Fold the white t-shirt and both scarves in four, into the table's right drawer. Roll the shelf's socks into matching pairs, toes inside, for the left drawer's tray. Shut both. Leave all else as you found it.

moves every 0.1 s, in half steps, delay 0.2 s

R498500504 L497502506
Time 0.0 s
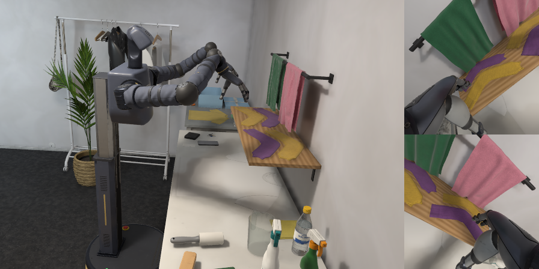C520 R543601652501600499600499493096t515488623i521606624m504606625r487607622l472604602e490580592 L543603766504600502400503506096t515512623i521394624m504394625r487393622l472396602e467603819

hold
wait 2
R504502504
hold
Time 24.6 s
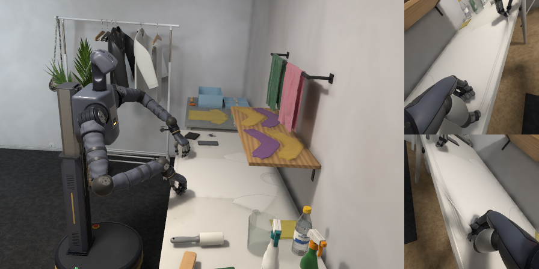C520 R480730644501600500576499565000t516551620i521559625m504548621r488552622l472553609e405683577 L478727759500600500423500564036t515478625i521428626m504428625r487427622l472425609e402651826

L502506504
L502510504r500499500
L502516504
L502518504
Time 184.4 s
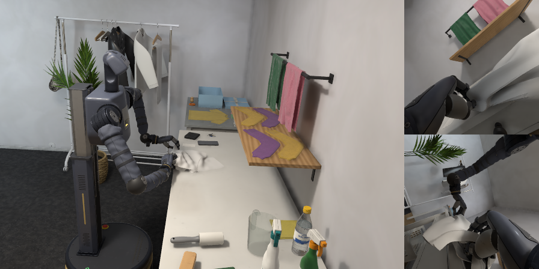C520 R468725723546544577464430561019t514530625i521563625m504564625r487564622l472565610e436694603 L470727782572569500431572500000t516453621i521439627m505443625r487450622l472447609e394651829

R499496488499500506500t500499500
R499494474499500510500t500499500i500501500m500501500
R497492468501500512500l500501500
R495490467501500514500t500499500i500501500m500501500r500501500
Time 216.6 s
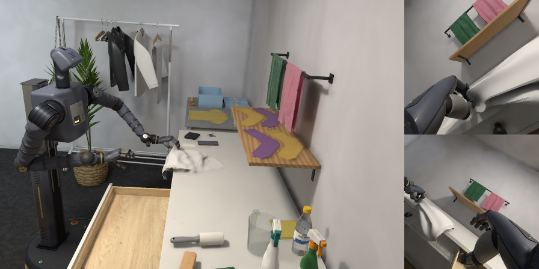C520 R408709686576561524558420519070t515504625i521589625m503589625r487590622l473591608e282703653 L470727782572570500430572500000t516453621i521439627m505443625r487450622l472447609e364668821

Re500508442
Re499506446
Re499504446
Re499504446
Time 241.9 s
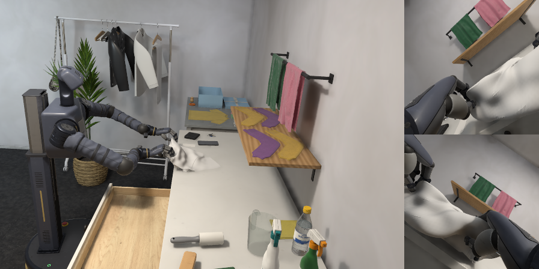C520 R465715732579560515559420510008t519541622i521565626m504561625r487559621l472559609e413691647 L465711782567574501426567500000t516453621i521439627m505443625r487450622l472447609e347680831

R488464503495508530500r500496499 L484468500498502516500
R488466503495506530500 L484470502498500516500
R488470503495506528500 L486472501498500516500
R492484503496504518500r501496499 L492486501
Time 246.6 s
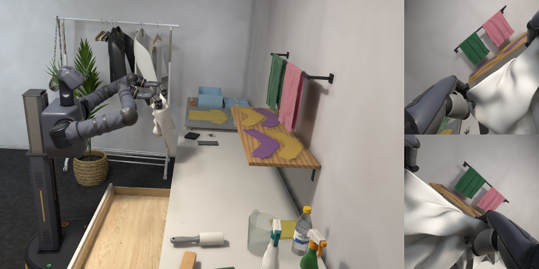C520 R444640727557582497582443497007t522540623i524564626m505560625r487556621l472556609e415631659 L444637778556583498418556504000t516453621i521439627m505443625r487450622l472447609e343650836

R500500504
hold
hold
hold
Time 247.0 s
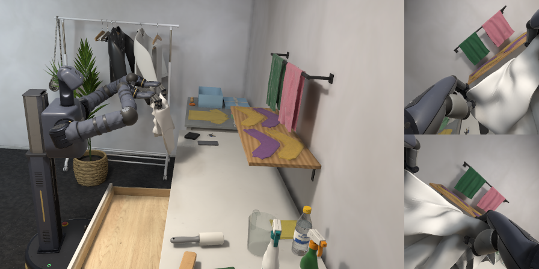C520 R443640727556582497582443497007t522540623i524564626m505560625r487556621l472556609e415631659 L444637778556583498418556504000t516453621i521439627m505443625r487450622l472447609e343650836

B500500498
B500500492
B500500481
B500500469
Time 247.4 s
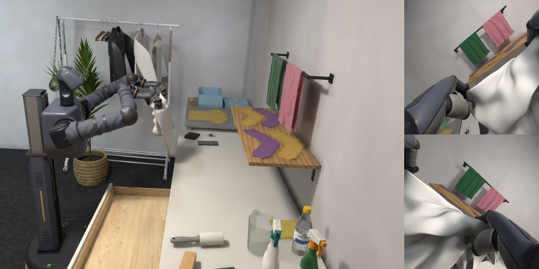C520 R443640727556582497582443496007t522540623i524564626m505560625r487556621l472556609e415631658 L445637777556583497418556504000t516453621i521439627m505443625r487450622l472447609e344650836

L502504500 B500500459
R502500500502502500500 L502504500500502500500 B500500450
R502500500 L502504500 B500500442
Ri496471487 B500500435
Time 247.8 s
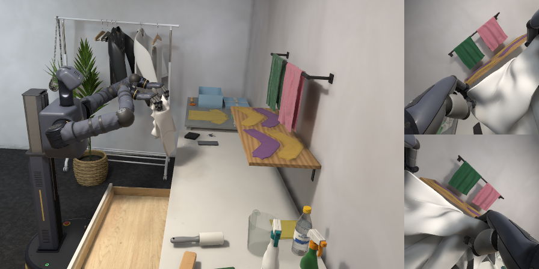C520 R446640714556582491582443488007t522540623i524564626m505560625r487556621l472556609e410631647 L452637764556583492418556512000t516453621i521439627m505443625r487450622l472447609e360650831

B500500429
B500500425
R502502502i498470487m500487494 L500502502 B500500422
B500500419
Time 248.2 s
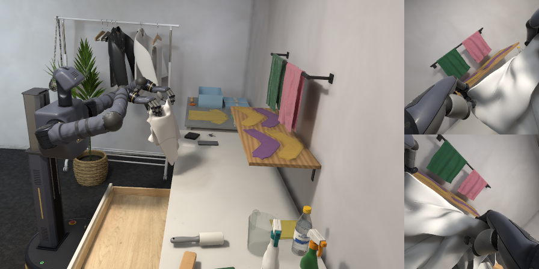C520 R446640687553582481577443471007t520540623i521564626m505560625r487556621l472556609e397631628 L463637735553582481423557529000t516453621i521439627m505443625r487450622l472447609e386650818

B500500417
B500500420
R477488510 B499500423
B499500427
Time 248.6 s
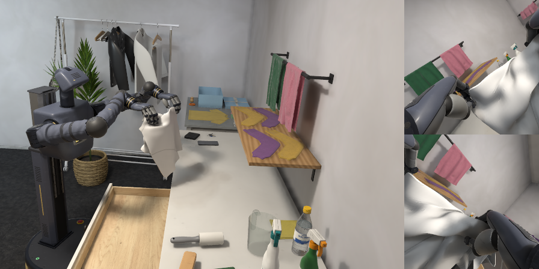C520 R442641654547583469569444454007t520540623i522564626m505560625r487556621l472556609e378630610 L469638697546583469431556546000t516452621i521439627m505443625r487450622l472447609e412650799

B500500433
B501500441
L500502502 B501500448
B500500457
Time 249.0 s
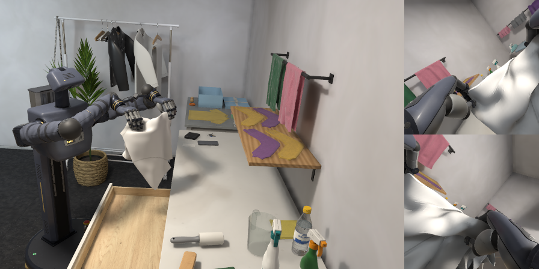C520 R429640630540582460558443441008t519540623i522564626m505560625r487557621l472557609e359630599 L464637666539583459443556559000t516452621i521439627m505443625r487450622l472447609e430650777

B500499467
R503500508 L505504513 B500499478
L507504511 B500499488
R504502504 L505502509
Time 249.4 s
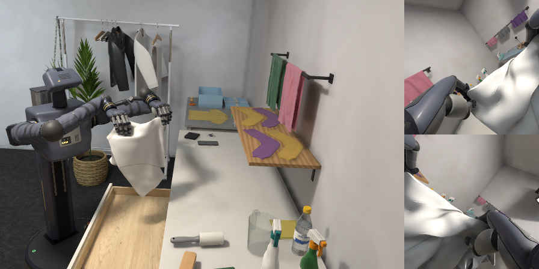C520 R419640616535582455550443434008t519540623i522564626m505560625r487557621l472557609e348630595 L458637647534583455450556566000t516452621i521439627m505443625r487450622l472447609e438650764

Rl500499500
hold
hold
hold
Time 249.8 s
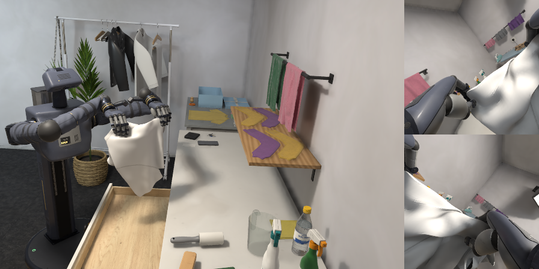C520 R418640615534583455549444434008t518540623i522564626m505560625r487557621l472556609e348630595 L458637646534583455451556567000t516452621i521439627m505443625r487450622l472447609e438650764

hold
R497500506 L497500506 B500500500
hold
hold
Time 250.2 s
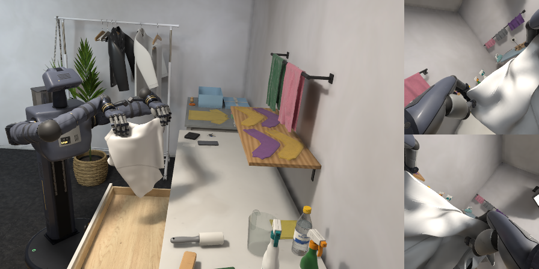C520 R419640615534583455549444434008t518540623i522564626m505560625r487557621l472556610e348630595 L458637646534583455451556567000t516452621i521439627m505443625r487450622l472447609e438650764

L503504506500500500500
L504504504
hold
hold
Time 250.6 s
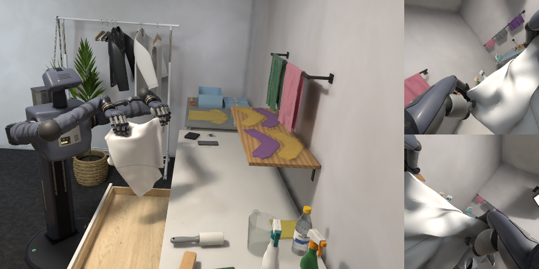C520 R418640615534582455549443434008t519540623i522564626m505560625r487557621l472556610e348630595 L458637646534583455451556567000t516452621i521439627m505443625r487450622l472447609e438650764

L501502506
hold
hold
hold
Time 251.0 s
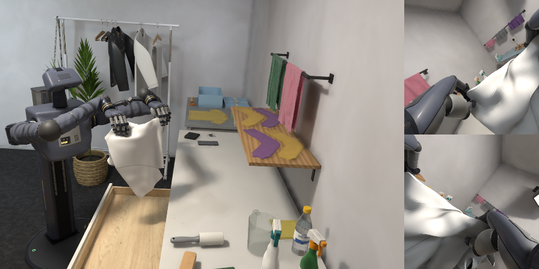C520 R418640615534582455549443434008t519540623i522564626m505560625r487557621l472556610e348630595 L458637646534583455451556567000t516452621i521439627m505443625r487450622l472447609e438650764

hold
hold
hold
hold
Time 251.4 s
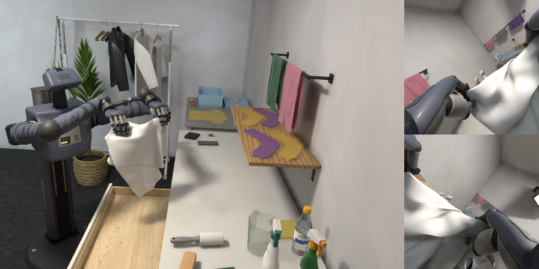C520 R418640615534583455549443434008t519540623i522564626m505560625r487557621l472556610e348630595 L458637646534583455451556567000t516452621i521439627m505443625r487450622l472447609e438650764

hold
hold
hold
hold
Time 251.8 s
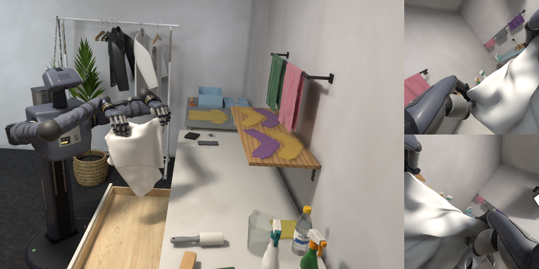C520 R418640615534583455549443434008t519540623i522564626m505560625r487557621l472556610e348630595 L458637646534583455451556567000t516452621i521439627m505443625r487450622l472447609e438650764

hold
hold
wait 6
R490502475500508500500e451498447 L501504474500506500500
R481504452500514500500e432480437 L500506440500512500500
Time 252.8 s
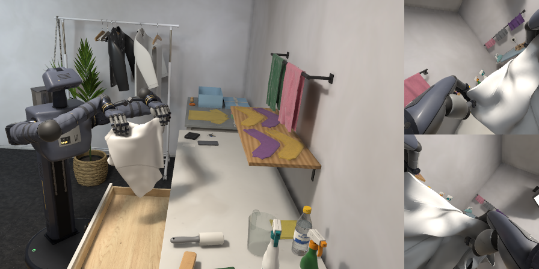C520 R418640615534583455549443434008t519540623i522564626m505560625r487557621l472556610e348630595 L458637646534583455451556567000t516452621i521439627m505443625r487450622l472447609e438650764

R478506440502516500500e422472436 L498508421502516498500
R480508442504516502500e425472444 L498508421502516498500
R481508448502516502500e426474451 L497510429502516498500
R484508456502516500500e430476455 L500512436500516500500
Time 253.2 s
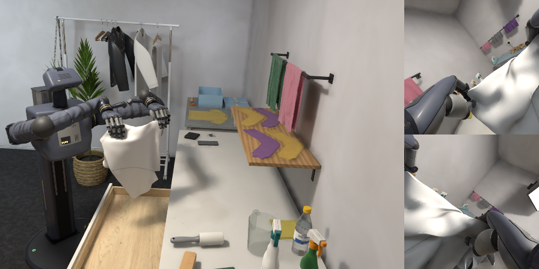C520 R414641605530583452543444429008t518540623i523564626m505560625r487557621l472556610e339623590 L457638633530583453458556571000t516452621i521439627m505443625r487450622l472447609e443649751

R484510458502516500500e434482457 L500514438500516500500
R484512456502516502500e438488460 L500514436500514498500
R484516454502516502500e443492464 L498516434500514498500
R488516457502516500500e447494467 L498518436500516500500
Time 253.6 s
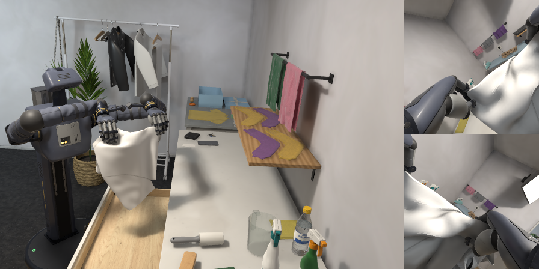C520 R410643594524584451535445424008t518540623i523564626m505560625r487557621l472556610e332616588 L456640617525584451466555577000t516452621i521439627m505443625r487450622l472447609e446648738

R490516461502516500500e451494469 L500518440502516500500
R491516465502516502500e454494473 L502518442502514498500
R491516465502516502500e460496476 L501518444500514498500
R493516465500516500500e464496478 L499520444500516500500
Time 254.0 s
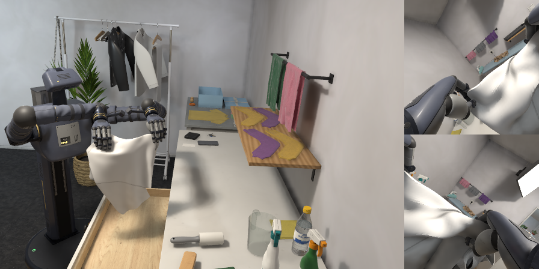C520 R406647584517585450527447420008t517540623i523564626m505560625r487557621l472556610e328612588 L455643602520584450475554581000t516452621i521439627m505443625r487450622l472447609e447649726

R495520465502516500500e468496481 L500520442500514500500
R497520468502514500500e472500481 L500522440502514498500
R497522470502514500500e474510475 L500526438502514496500
R497526470502514500500 L502528436502512498500
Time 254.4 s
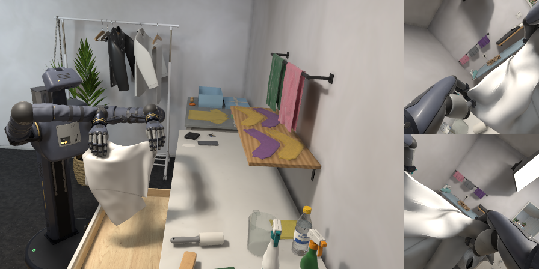C520 R405651575511585449518448416008t517539623i523564626m505561625r487557621l472556610e326609589 L455648588516585450484553584000t516452621i521439627m505443625r487450622l472447609e445650713

R499530468502514500500 L502530436502512498500
R499532470502514500500 L502532440502512498500
R498534476504514500500 L501536448502512498500
R498536480504514500500 L500538458502512496500
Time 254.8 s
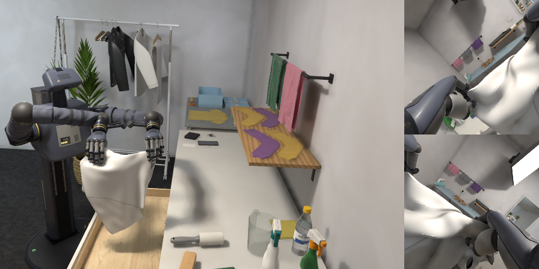C520 R404657568506586450510449414008t517539623i523564626m505560625r487557621l472556610e328612588 L455654573512586451494550586000t516452621i521439627m505443625r487450622l472447609e442652699

R499536486502512500500 L501538472502512496500
R501538494502512500500 L500536484502510496500
R500540504504508500500e490524477 L498540500502506496500
R501542512 L499542512502502496500
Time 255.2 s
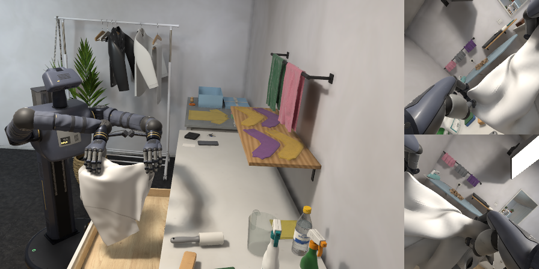C520 R403665563501587451502451413008t516539623i523564626m505560625r487557621l472556610e330617586 L455662564510587452503548588000t516452621i521439627m505443625r487450622l472447609e438655689

R500542520504500500500 L500544522504500496500
R501548526504500500500 L499546528504500496500
R501548528504502500500t505540475 L499548530504500496500
R501546530504502500500 L497548530502498496500e490510481
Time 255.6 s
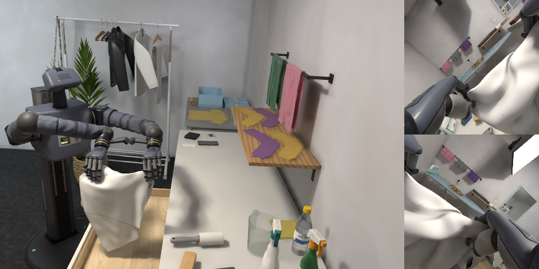C520 R403674565500589454500454411008t516539623i523564626m505560625r487557621l472556610e333621586 L455671565511588455506545589000t516452621i521439627m505443625r487450622l472447609e439660692

R501542532 L499544532500498496500e492508483
R499542536502500500500 L498542538500500496500
R500540540 L498540542
R500540542 L500540544500500498500
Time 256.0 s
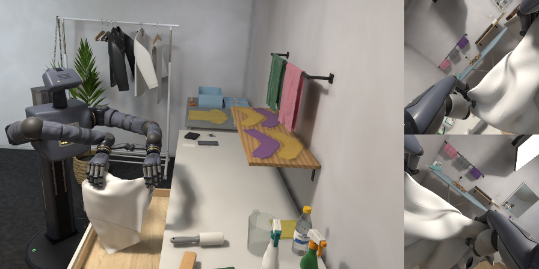C520 R403683571500590456500456410008t516539623i523564626m505560625r487557621l472556610e337626586 L455681571515589456506543590000t516452621i521439627m505443625r487450622l472447609e442664699

R502538546 L500538546500500498500
R501538548e501522492 L499540548500500498500
R499538550e503520494 L499538550500502496500
R499538548 L499538550
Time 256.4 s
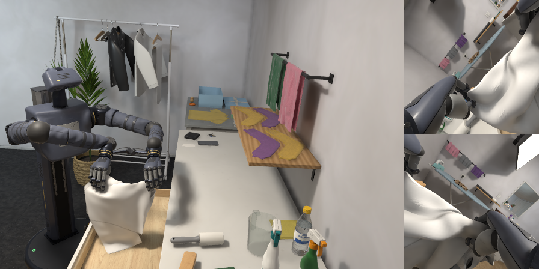C520 R403692580500590456500456410008t516539623i523564626m505560625r487557621l472556610e343631589 L455689580516589457507543590000t516452621i521439627m505443625r487450622l472447609e444668709

R499538548 L497538548500500496500
R500540546500498500500 L498542546500500496500
R500540544500496500500 L500540546500500496500
R500540544502494500500 L500540546500500496500e498508496
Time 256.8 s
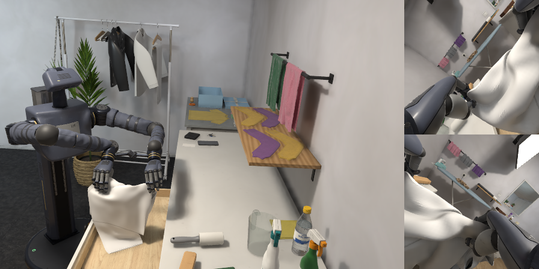C520 R403700589500590456501456410008t516539623i523564626m505560625r487557621l472556610e349636593 L455697589519588457508543590000t516452621i521439627m505443625r487450622l472447609e445672719

R500538544502494500500 L498540544501500494500
R500538542500494500500 L500540544499500494500
R500540544500494500500 L500542544499500494500
R500540544500494500500e494544481 L500542544501500494500
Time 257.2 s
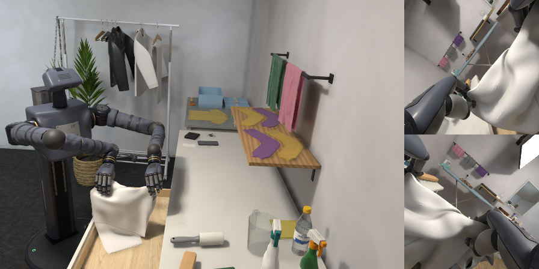C520 R403708598502590457505457410008t516539623i523564626m505560625r487557621l472556610e353642596 L455705598523587457510542590000t516453621i521439627m505443625r487450622l472447609e445675728

R500540544500492500500e490546477 L500540546501502494500
R498538538500494500500e492532483 L498538542500502496500
R499524526 L499524528500500498500
hold
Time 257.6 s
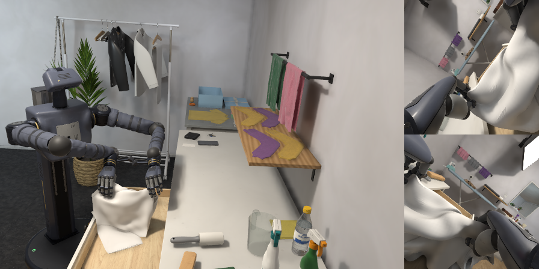C520 R403717607505590457510457410008t516539623i523564626m505560625r487557621l472556610e357651600 L455714607526586456512542590000t516453621i521439627m505443625r487450622l472447609e443678736

hold
R500500500500500500500
hold
hold
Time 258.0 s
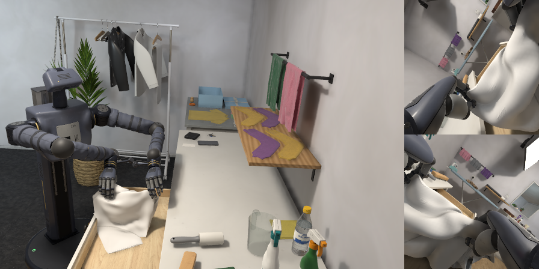C520 R403719609505590457511457410008t516539623i523564626m505560625r487557621l472556610e357652600 L455715609527586457512542590000t516453621i521439627m505443625r487450622l472447609e443679737

hold
R500500502
hold
hold
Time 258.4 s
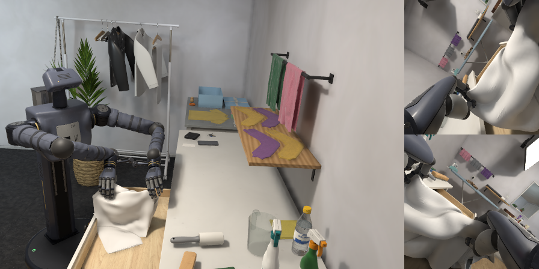C520 R403719609505590457511457411008t517539623i523564626m505560625r487557621l472556610e357652600 L455715609527586457512542590000t516453621i521439627m505443625r487450622l472447609e443679737

hold
hold
R503510512498492500500e479508468 L503512514500500504500
R504518524498482500500e476520461 L506520525499500508500
R503522530500476500500e474526459 L507524531499500510500
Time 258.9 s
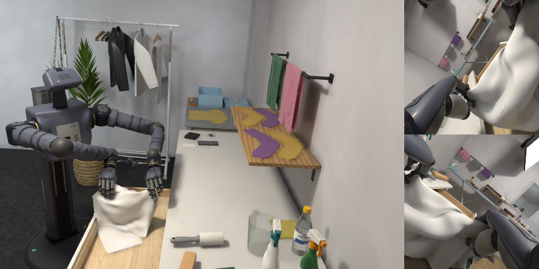C520 R403719610507590457513456411008t517539623i523564626m505560625r487557621l472556610e357653600 L455716610526586457512542590000t516453621i521439627m505443625r487450622l472447609e443679738

R503522528500478500500e472526459 L507522531499500510500
R505524527500478500500e473526463 L507522531499500510500
R505522527500476500500m500486494e470524459 L507520529499502510500
R505522529500476500500e470522459 L507522529501502510500
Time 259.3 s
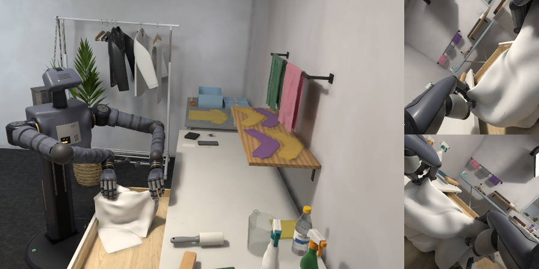C520 R404724615514590458528456415008t517539623i522564626m505560625r487557621l472556610e356660599 L456721616520588456508543590000t516453621i521439627m505443625r487450622l472447609e443677743

R505522529502478500500e472514461 L509522529501500510500
R504514518502486500500 L508512519
hold
hold
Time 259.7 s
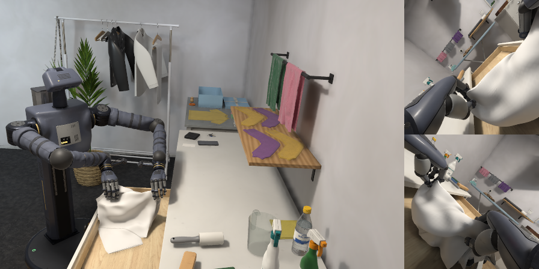C520 R405727620520590461541457420008t518539623i522564626m505560625r487556621l472556609e355664598 L457724621514589457505543590000t516452621i521439627m505443625r487450622l472447609e442676746

hold
hold
R502502504
L502502504
R500504502
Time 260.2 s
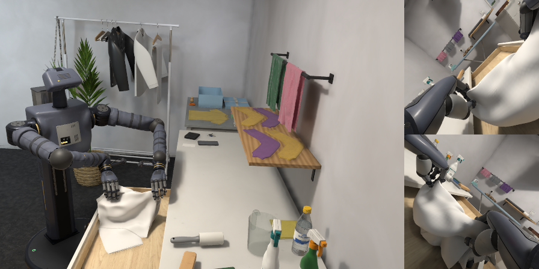C520 R405727620520590461541457420008t518539623i522564626m505560625r487556621l472556609e355664598 L457724620514589457505543590000t516452621i521439627m505443625r487450622l472447609e442676746

hold
hold
hold
hold
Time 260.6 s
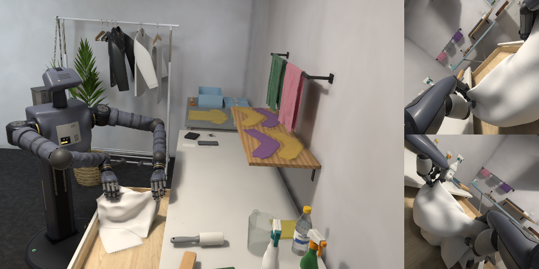C520 R405728620520590461541457420008t518539623i522564626m505560625r487556621l472556609e355665598 L456724620514589457505543590000t516452621i521439627m505443625r487450622l472447609e442676746

L504502502
R500502500 L502502500500502500500 B500500502
L500502500 B500500504
R498502500 L500504500 B500500506
R496500498498502500500 L500502498500502500500 B500500508
R496500496 L499502494500504500500 B500500510
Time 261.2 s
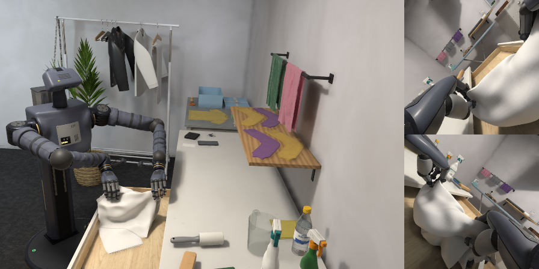C520 R405728621520590462542457420008t518539623i522564626m505560625r487556621l472556609e356665598 L456724621515589457505543590000t516452621i521439627m505443625r487450622l472447609e442676746

R495502493500504500500 L497502490 B500500512
R493504491 L493502485498504502500 B500500513
R489502489500504500500 L492502481498506502500 B500500515
R487502487500506500500 L490502479500506500500 B500500516
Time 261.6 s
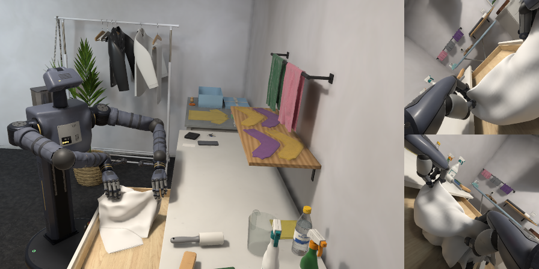C520 R406728622521590461543456421008t518539623i522564626m505560625r487556621l472556609e358665598 L457724623515589457504543590000t516452621i521439627m505443625r487450622l472447609e441677748

R487502485500506500500 L488502475500506500500 B500500518
R486502483500506500500e468486453 L489502473500508500500 B500500519
R482502480500508500500e470482455 L487502471500508500500 B500500520
R482502480500508500500e470476453 L483502468500508500500 B500500521
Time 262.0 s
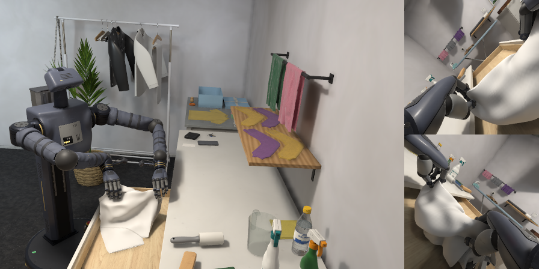C520 R407728623521590462543456421008t518539623i522564626m505560625r487556621l472556609e362665598 L458724624515589457503543590000t516452621i521439627m505443625r487450622l472447609e439678749

R482502478500508500500e470476453 L481502464500508500500 B500500522
R480502478500508500500e472472455 L482502462500508500500 B500500523
R478500476500508500500e470472453 L480502460498510500500 B500500524
R478500474500510502500e470474453 L480502460498510500500 B500500524
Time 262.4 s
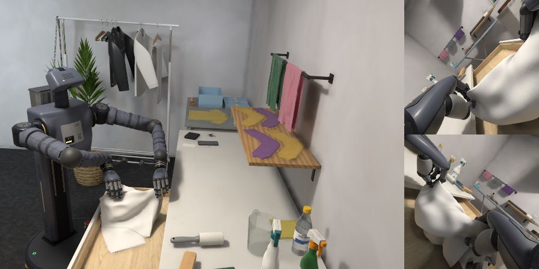C520 R408728623522590462544456421008t518539623i522564626m505560625r487556621l472556609e367661599 L459724625516589458502543590000t516452621i521439627m505443625r487450622l472447609e437679750

R477502472500510502500e470476453 L478502460500510500500 B500500524
R476502474500510500500e471476451 L478502456500510500500 B500500524
R476502474500510500500e469480449 L478500456500510500500 B500500525
R477500472500510500500e470476453 L478500456500510500500 B500500525
